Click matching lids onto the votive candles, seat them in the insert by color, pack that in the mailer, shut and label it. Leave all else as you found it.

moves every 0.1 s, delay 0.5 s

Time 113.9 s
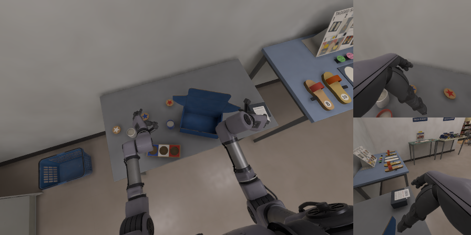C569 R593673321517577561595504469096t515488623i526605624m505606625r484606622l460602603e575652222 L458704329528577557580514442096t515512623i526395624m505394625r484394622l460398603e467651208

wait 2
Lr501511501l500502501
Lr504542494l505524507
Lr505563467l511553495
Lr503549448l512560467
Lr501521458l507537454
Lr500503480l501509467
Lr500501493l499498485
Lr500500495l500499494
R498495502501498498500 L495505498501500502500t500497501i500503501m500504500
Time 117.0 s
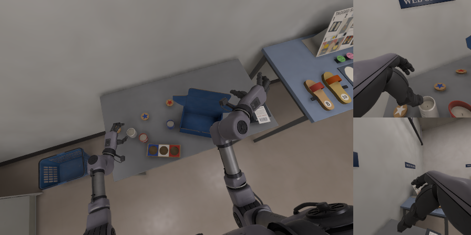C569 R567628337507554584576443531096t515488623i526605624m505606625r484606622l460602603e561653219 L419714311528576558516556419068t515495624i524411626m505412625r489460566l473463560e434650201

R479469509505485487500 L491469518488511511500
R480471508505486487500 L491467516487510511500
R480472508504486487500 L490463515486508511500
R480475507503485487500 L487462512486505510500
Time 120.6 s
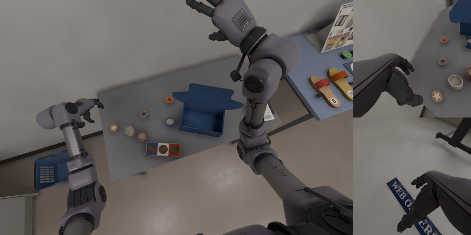C569 R518574351455548575444419518096t515488623i526605624m505606625r484606622l460602603e568640272 L398678323500600500471500404068t515494624i524412626m505412625r489460566l473463560e429638232

R500520500e500521500 L500521500e500521500
R500521500e500522500 L500521500e500521500
R500522500e500522499 L500521500e500521500
R500521500e500521500 L500521500e500521500
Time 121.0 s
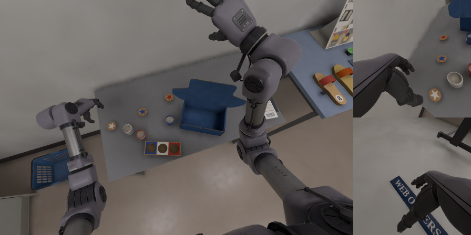C569 R518574351455548575444419518096t515488623i526605624m505606625r484606622l460602603e568640272 L398678323500600500471500404068t515494624i524412626m505412625r489460566l473463560e429638232

R500520500e500520501 L500520500e500521500
R500520500e500521501 L500520500e500522500
R500521500e500522500 L500521500e500521500
R500521500e500522499 L500521500e500521500
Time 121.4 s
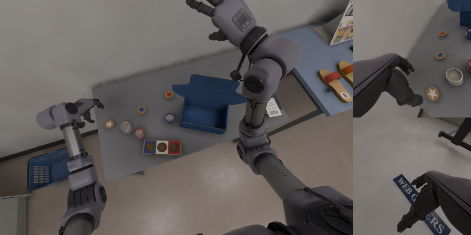C569 R518574351455548575444419518096t515488623i526605624m505606625r484606622l460602603e568640272 L398678323500600500471500404068t515494624i524412626m505412625r489460566l473463560e429638232

R500521500e500521500 L500521500e500521500
R500521500e500521500 L500521500e500521500
R500521501e500522500 L500521500e500522500
R500521500e500522500 L500521500e500521500
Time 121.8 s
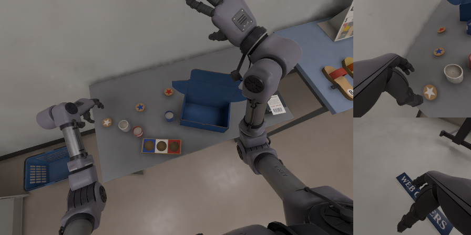C569 R518574351455548575444419518096t515488623i526605624m505606625r484606622l460602603e568640272 L398678323500600500471500404068t515494624i524412626m505412625r489460566l473463560e429638232

R500521500e500522500 L500521500e500522500
R500520500e500521501 L500520500e499522500
R500516500e499519504 L500516500e499521500
R500512500e499515504 L500512500e499517500
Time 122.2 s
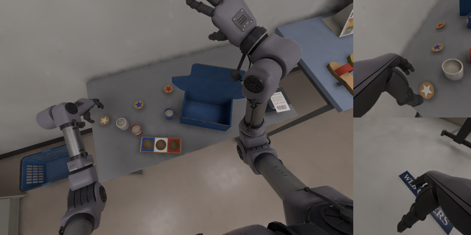C569 R518574351455548575444419518096t515488623i526605624m505606625r484606622l460602603e568640272 L398678323500600500471500404068t515494624i524412626m505412625r489460566l473463560e429638232

R500507500e499509502 L500507500e499510500
hold
hold
L500499500500505500500
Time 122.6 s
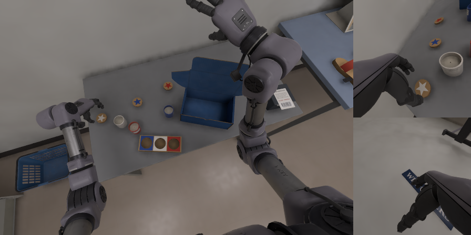C569 R518573351455548575444419518096t515488623i526605624m505606625r484606622l460602603e568639273 L398677323500600500471500404068t515494624i524412626m505412625r489460566l473463560e429638232

L500498500500511500500
L499496500500516500500
L499495500500518500500
L500495500500520500500
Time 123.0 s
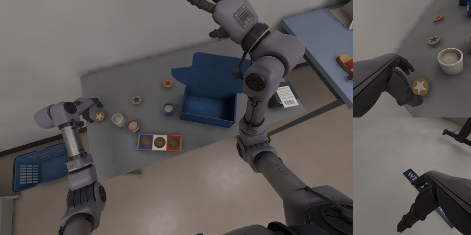C569 R518572351455548575444419518096t515488623i526605624m505606625r484606622l460602603e568638274 L398676323500600500471500404068t515494624i524412626m505412625r489460566l473463560e429637232

L500496500500519500500
L500502501500515500500
L500508500500510499500
L501509499500505499500
